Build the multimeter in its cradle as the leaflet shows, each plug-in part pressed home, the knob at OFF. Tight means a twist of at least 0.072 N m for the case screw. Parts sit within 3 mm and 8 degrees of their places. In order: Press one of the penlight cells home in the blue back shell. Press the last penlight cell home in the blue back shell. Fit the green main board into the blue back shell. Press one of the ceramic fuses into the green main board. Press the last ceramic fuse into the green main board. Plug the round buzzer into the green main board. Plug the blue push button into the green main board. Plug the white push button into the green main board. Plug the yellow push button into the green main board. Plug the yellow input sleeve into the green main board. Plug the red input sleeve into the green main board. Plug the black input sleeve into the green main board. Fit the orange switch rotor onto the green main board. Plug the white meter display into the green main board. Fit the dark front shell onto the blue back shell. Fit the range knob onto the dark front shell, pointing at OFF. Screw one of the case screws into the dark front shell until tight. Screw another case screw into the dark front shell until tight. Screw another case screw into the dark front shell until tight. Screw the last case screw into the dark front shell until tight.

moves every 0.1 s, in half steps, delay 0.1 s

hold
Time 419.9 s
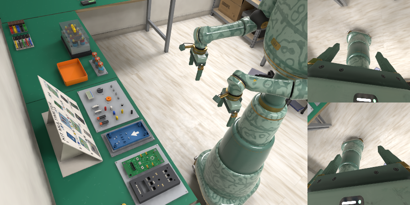C548 R571725506500600501481499598110e638658528 L603736444500600500481501598110e666658417

Le497500492
Le490500477
Le485500470
hold
hold
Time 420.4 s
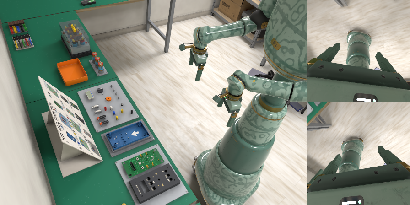C548 R571725506500600501481499598110e638658528 L603736443500600499481501598110e664658413

hold
hold
B503497503
B507492507
B511487512
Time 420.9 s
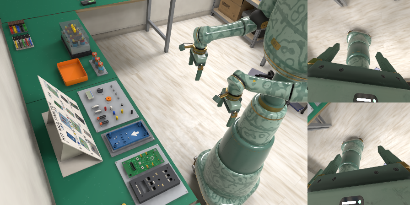C548 R570725505500600501480499598110e637658529 L603736444500600500481500598110e663658413

B515482516
B520478520
B523474524
B526471527
B529468529
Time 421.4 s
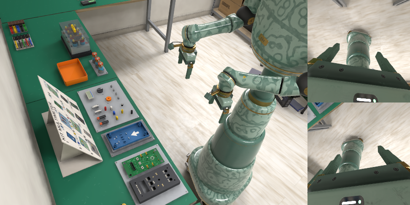C548 R556725508500600501473499596110e623658535 L593736448500600500474501596110e656658421

B531466531
B533464533
B533463534
B533463534
B533464533
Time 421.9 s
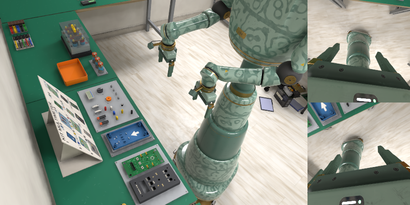C548 R531725509500600501462500592110e595658544 L575736454501600500462501593110e642658434

B532466532
B529468530
B526470527
B523473524
B520477521
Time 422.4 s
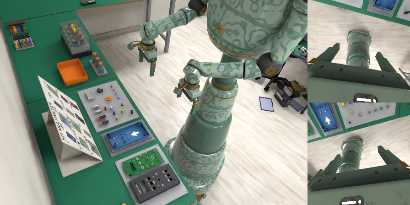C548 R508725507500600501452500588110e567658549 L558736457501600500452501588110e626658446

B516482517
B512487512
B508492507
hold
L504498500
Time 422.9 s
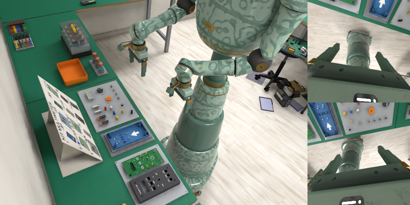C548 R498725505500600501447500585110e553658550 L550736458501600500448501585110e618658451

hold
hold
hold
hold
L498498500
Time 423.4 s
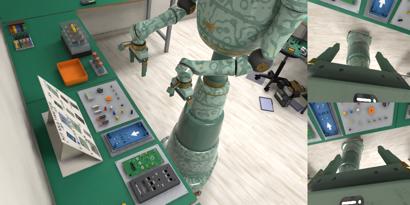C548 R498725505500600501447499585110e553658550 L550736458501600500448501585110e618658451

L492494497500502502500
L477484491499502506500e488498483
L459474486501504508500e479494468
L444462478501508510500e470490459
L432452475501510512500e461486448
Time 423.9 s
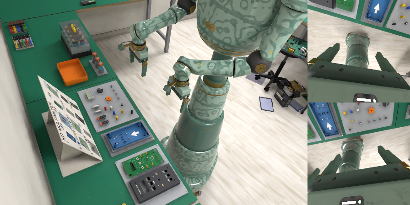C548 R498725505500600501447499585110e553658550 L544732456496600500450498587110e616658447

L425440470500512514500e457480437
L423430466500514514500e451472428
L426422462500516514500e448460420
L430416458499516512500e447448414
L439410453499516510500e445438410
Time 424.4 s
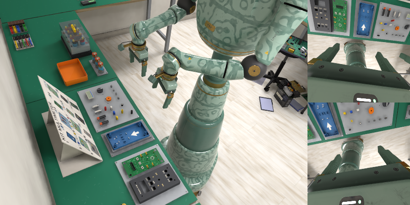C548 R498725505500600501447500585110e553658550 L524714447483599501462493592110e603651430

L451408446497516506500e449426410
L464404442496514502500e455414411
L477404435496510498500e461404413
L491406431497506494500e471396418
L504406426495504491500e480390425
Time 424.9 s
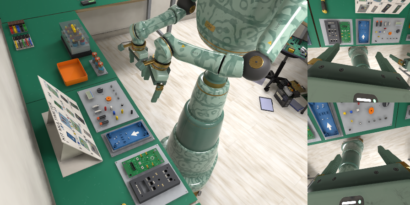C548 R498725505500600501447499585110e553658550 L513689431481598500474495596110e591630405

L516408425495498489500e491388435
L524410426497494488500e502388442
L532412429499490488500e509392451
L537418434499488488500e518400460
L540422442501486488500e524410468
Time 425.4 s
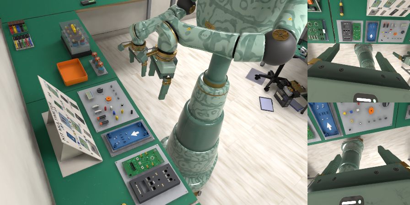C548 R498725505500600501447499585110e553658550 L519665411490599496469501595110e590600388

L542428450503484490500e527418475
L539438460503484490500e528428481
L536446468505486492500e525440489
L531454475505488494500e523454490
L524464482504490496500e519464494
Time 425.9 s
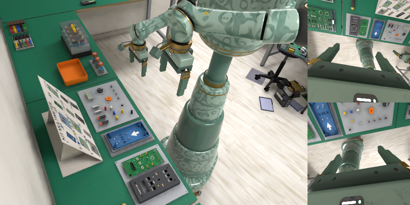C548 R498725505500600501447499585110e553658550 L529648399498600498456501590110e597579381

L517476490502492496500e510478497
L511488495e506488499
hold
hold
hold
hold
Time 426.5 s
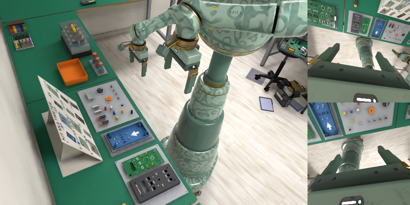C548 R498725505500600501447499585110e553658550 L532643397500600500452500588110e601574380

R500498498
R496492485498498502500
R486478464492496503500e481498494
R476462439487494505500e465494490
R471448418483490506500e451488485
R469434400479486506500e440480479
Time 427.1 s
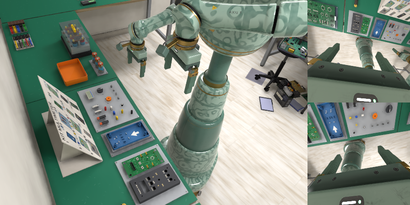C548 R495720497498600495445503584110e549657548 L532643397500600500452500588110e601574380

R470418388477484506500e428474476
R476406385477482506500e420466475
R484398388479480506500e412456474
R491394398483478504500e408444474
R497396413488478501500e406432474
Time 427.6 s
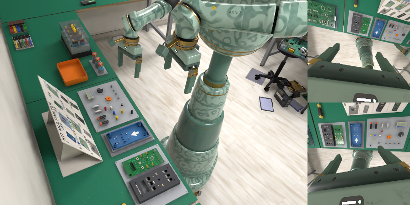C548 R488698468494597476432514572110e529649542 L532643397500600500452500588110e601574380

R501402432492480499500e408422478
R501412456500484500500e411412484
R496420477506488499500e417402489
R488428499510494497500e424396494
R480436520514502498500e434394501
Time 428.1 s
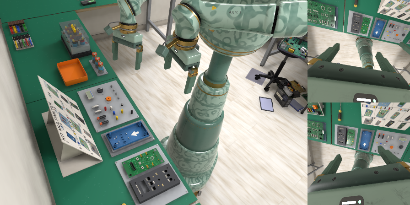C548 R487673451498596472422515560110e505627536 L532643397500600500452500588110e601574380

R472442537519508496500e443390506
R463444548521514496500e453388511
R458446556519520496500e462394514
R455448560517524496500e474406521
R457450560515526496500e482414522
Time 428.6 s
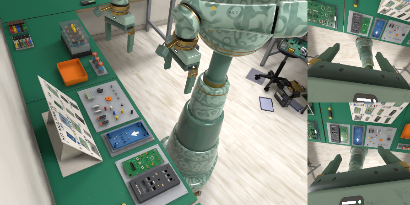C548 R479658461498599488428507569110e491598539 L532643397500600500452500588110e601574380

R462452558512528497500e488422521
R466458551510526497500e492436517
R471464541508522497500e498446516
R478472534506518497500e499458510
R485476523504512498500
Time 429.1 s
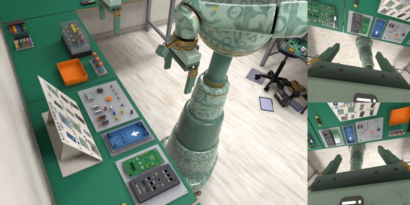C548 R469646475499600498446501584110e488579545 L532643397500600500452500588110e601574380

R495490513
hold
hold
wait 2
R502498500
hold
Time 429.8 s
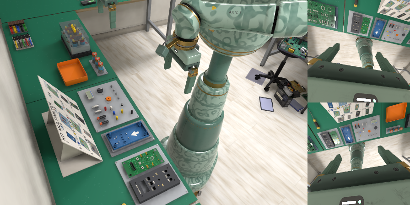C548 R467643478500600500451500587110e488576546 L532643397500600500452500588110e601574380

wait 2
R502502500 L500500500
R502506500e500508500 L500506500e500508500
R502514500e500514498 L502514500e502518498
R502520502e500524502 L502520500e502524498
R500524500e500532502 L500524500e502530498
R500532500500502500500e500538502 L500532502e500536500
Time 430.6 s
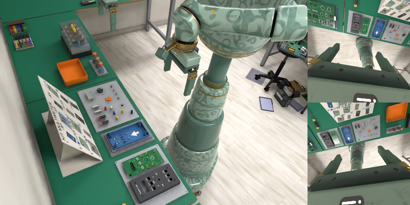C548 R467646478500600500451500587110e488579546 L532646397500600500452500588110e601577380

R500538500e500542502 L502538502e500540500
R502544502e500548502 L502544500e502546498
R500546502e500550502 L500548500e502548498
R500552500e500552500 L500554500e500552500
R502552500e500552500 L502550500e502550498
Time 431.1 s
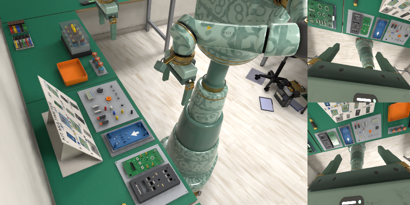C548 R467657478500600500452500588110e488591546 L532657397500600500452500588110e601589380

R502544500e500546502 L502542500e502544500
R500540502e500544502 L502540500e500544500
R502544502e500546502 L502546502e500548500
R502544500e500548500 L500546502e500548500
R500544500e500546500 L500542500e500546500
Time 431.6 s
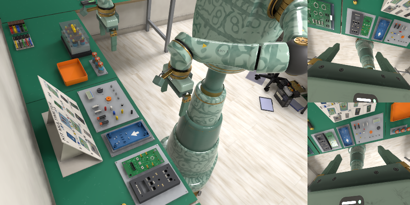C548 R467670478500600500452500588110e487604546 L532671397500600500452500588110e601602380

R500544500e500546500 L500542500e502546498
R500540500e498544502 L500540500e500542498
R502534500e498538502 L502536502e500536498
R502534502e498534502 L502534502e500536498
R500536502e498538500 L502536500e500538498
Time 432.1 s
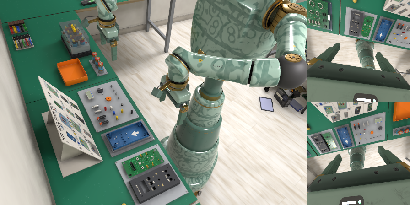C548 R467682478500600500452500588110e487616546 L532682397500600500452500588110e601614380

R500534500e498538500 L500534500e500538498
R500540500e498540500 L500538500e500540498
R502542500e498544500 L500542502e500542498
R502536500e498540500 L502538502e500538498
R502530500e498532500 L502532500e500534498
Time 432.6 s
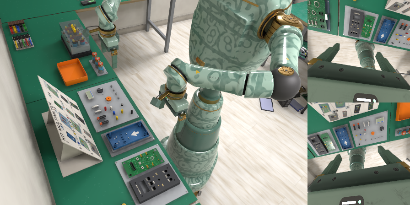C548 R467693478500600500452500588110e487627547 L532693397500600500452500588110e601624379

R502534502e498534502 L502534500e498536498
R500538502e496538500 L500538500e498538498
R500540500e496542500 L500538500e500542498
R500542500e496546500 L500542500502498500500e500546496
R500542500e496548502 L500544500e500546496
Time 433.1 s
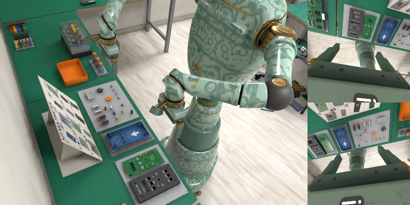C548 R467703478500600500452500588110e486637547 L532703397500600500452500588110e601635379

R502548500e496548502 L502548500500500500500e498548496
R502548500e496548502 L502546500e498548496
R500540502e496544502 L500540500e498544496
R500534502e496538502 L500536502e498538496
R502538500e496538500 L502538502e498538496
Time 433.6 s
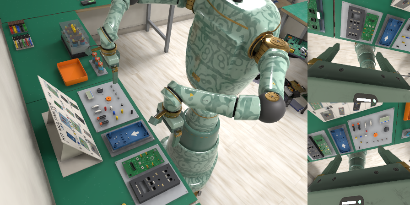C548 R467715478500600500452500588110e485650547 L532715397500600500451500587110e600647378

R502534500e496536500 L502532500e498536496
R500530500e496532502 L500530500e498534496
R500532500e494534501 L500534500e498536496
R502542500e494542501 L502542500e498542496
R502538500e494540501 L502536500e498540496
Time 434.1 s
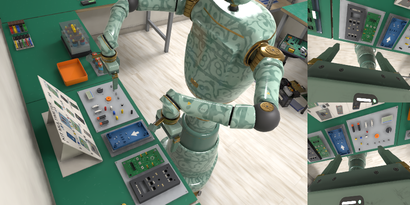C548 R467724478500600500452500588110e483660547 L532724397500600500451500587110e600657376

R500534500e494536501 L500532500e498536496
R502536502e494538501 L500536502e496538496
R502536502e494536501 L502536502e496538496
R500532500e494532501 L502534500e499536494
R500532500e492536501 L502534500e499536494
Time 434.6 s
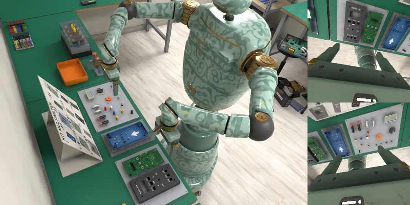C548 R467735478500600500452500587110e482670548 L532735397500600500451500587110e600668375

R502532500e492538501 L502532500e499538494
R500526500e492532501 L500524500e499534494
R500518502e494524501 L500518502e498526496
R502512502e496516502 L502514502e498518498
R502506500
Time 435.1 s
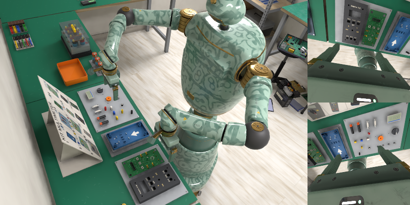C548 R467742478500600500452500588110e480679548 L532742397500600500451500587110e599677373

L502502500
hold
hold
L500502500
R500510500e498510500 L500512500e498514498
R500528500e494526499 L500528500e496530496
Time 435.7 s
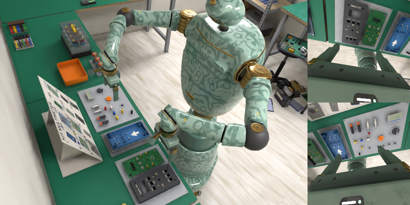C548 R467743478500600500452500588110e480680548 L532743397500600500451500587110e599678373

R500544500e492542501 L500544500e497544494
R500550500e490544501 L500548500e497548494
R500548502e490544501 L502548500e497548492
R500542502e490542501 L502544500e495546491
R500538500e490540501 L500538500e495542491
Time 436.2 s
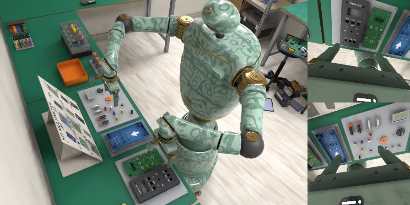C548 R467755478500600500452500588110e478690548 L532754397500600500451500587110e599689372

R502538500e490538501 L500536500e495542491
R502530500e490532501 L502530502e497538492
R502512500e492520503 Le499524492
R502500502e496506502
hold
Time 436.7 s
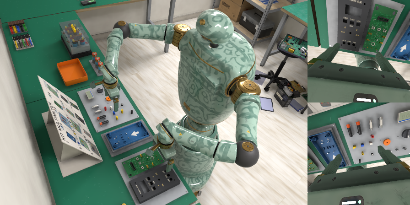C548 R467763478500600500452500588110e475699549 L532763397500600500451500587110e598699369

hold
hold
R497510494500500500460
R493520487500500500460
R488532479500500500460
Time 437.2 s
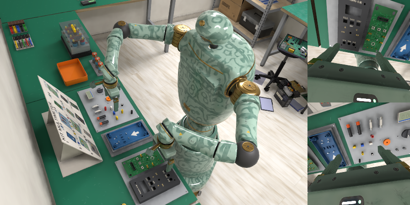C548 R467763477500600500452500588109e475699549 L532762397500600500451500587110e598699369

R483544470500500500460
R478554463500500500460
R476560459500498502484
R482556466
R487548474498500502500
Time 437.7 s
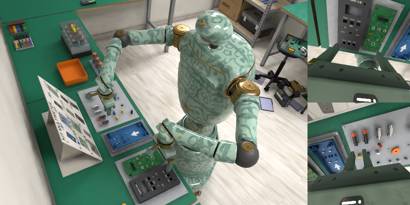C548 R462776469500600501451499587023e475707538 L532763397500600500451500587110e598699369

R492536485
R497524494
R498512500
hold
hold
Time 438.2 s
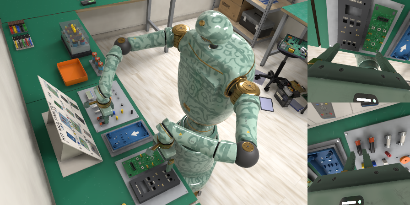C548 R459785465500600500451500587023e477713533 L532763397500600500451500587110e598699369

hold
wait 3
R494508499
R488516499
R492520499500500498500
R496520500
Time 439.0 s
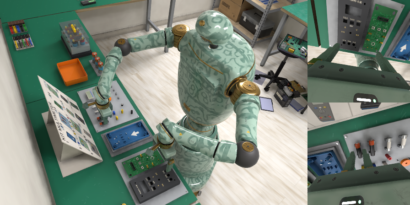C548 R458787465500600500451500587023e477714533 L532763397500600500451500587110e598699369

hold
R502502500
hold
R502500502500500500477
hold
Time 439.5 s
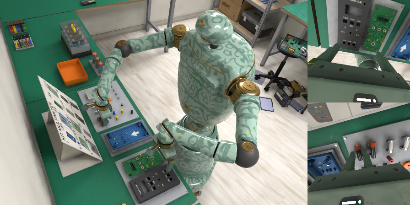C548 R457789465500600500451500587023e478715532 L532763397500600500451500587110e598699369

hold
hold
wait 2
R502482498
R505464494
R518448484
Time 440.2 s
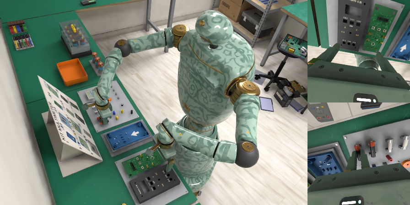C548 R458787465501600500451500587013e478715532 L532763397500600500451500587110e598699369

R537444470
R558458450
R575478436
R582492428
R580502430
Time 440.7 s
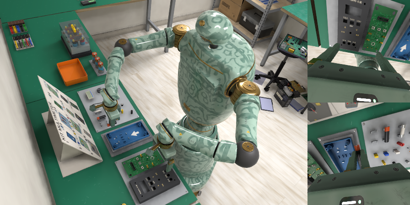C548 R472777452500600500451500587013e479709525 L532763397500600500451500587110e598699369

R569516439
R558530452
R535532472
R515528488
R504516498
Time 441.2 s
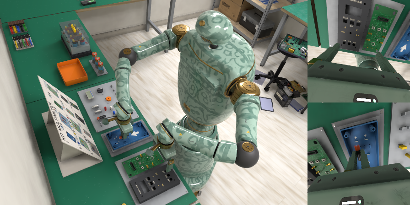C548 R486783440500600500451500587013e485712510 L532763397500600500451500587110e598699369

hold
hold
hold
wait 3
R500506500500500502500
R498514500
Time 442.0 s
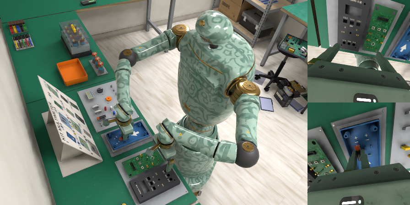C548 R486784439500600500451500587013e486713510 L532763397500600500451500587110e598699369

R500516500
R500512500
R500510500
R502510500
hold
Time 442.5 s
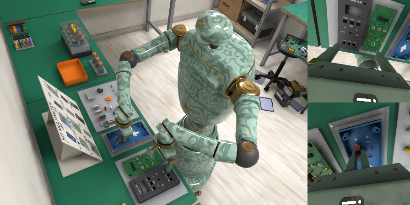C548 R486788439500600500451500587013e487715509 L532763397500600500451500587110e598699369

hold
R500500502500500500510
R500500502500500500506
hold
R500500500
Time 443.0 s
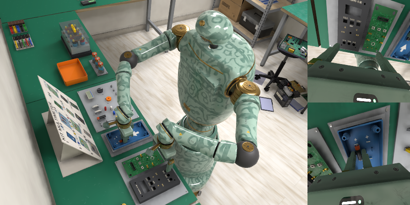C548 R486789439500600500451500587019e487716509 L532763397500600500451500587110e598699369

R500498500
R500490500
R500482500
R500486500
hold
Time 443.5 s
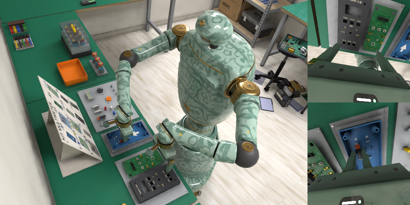C548 R486787439500600500451500587019e486715509 L532763397500600500451500587110e598699369

hold
R502498502500500500481
R502498502
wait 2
R500500500
R500504500
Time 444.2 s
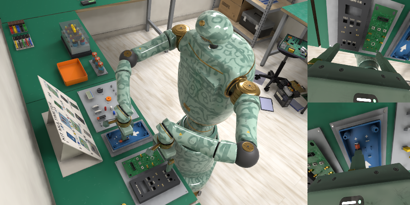C548 R486786439500600500451500587000e486714510 L532763397500600500451500587110e598699369

R502510500
R502512500
R500512500
R500518502
R500522502
